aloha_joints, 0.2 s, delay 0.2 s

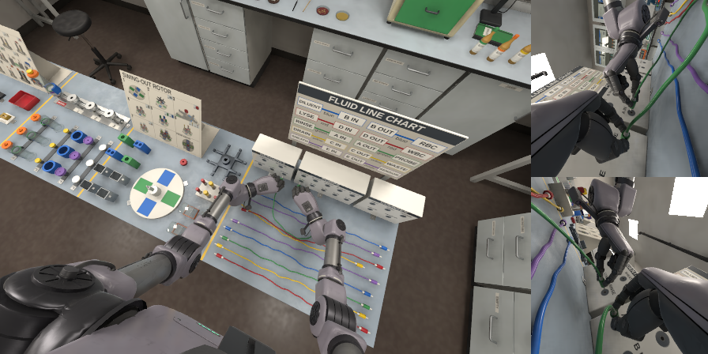R joints 12 -5 51 106 -47 -157, 527 3 60, 76 32 -56, 12 78 62, 1, tips 12 35 124, 21 57 125, 5 45 63, -12 43 56, -28 40 50. L joints 7 2 63 102 -45 -148, 526 95 59, 77 -24 -59, -17 82 -55, 2, tips 15 -35 124, 21 -58 126, 5 -45 62, -12 -43 56, -28 -40 51. Torso joints 778. Base. Camera 211 23 925, 33 15 -93, 42 -91 0
[0.117, 0.043, 1.092, 1.778, -0.782, -2.578, 0.02, 0.015, -0.035, 0.124, 0.021, -0.058, 0.126, 0.005, -0.045, 0.062, -0.012, -0.043, 0.056, -0.028, -0.040, 0.051, 0.210, -0.094, 0.887, 1.844, -0.816, -2.748, 0.01, 0.012, 0.035, 0.124, 0.021, 0.057, 0.125, 0.005, 0.045, 0.063, -0.012, 0.043, 0.056, -0.028, 0.040, 0.050, 0.778, 0.000, 0.000, 0.000]

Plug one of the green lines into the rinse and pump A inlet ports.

[0.134, 0.043, 1.065, 1.785, -0.785, -2.589, 0.00, 0.018, -0.048, 0.120, 0.020, -0.044, 0.120, 0.005, -0.045, 0.062, -0.012, -0.042, 0.056, -0.028, -0.040, 0.051, 0.232, -0.092, 0.849, 1.859, -0.820, -2.766, 0.00, 0.018, 0.048, 0.120, 0.020, 0.043, 0.120, 0.005, 0.045, 0.063, -0.012, 0.043, 0.055, -0.027, 0.040, 0.051, 0.778, 0.000, 0.000, 0.000]
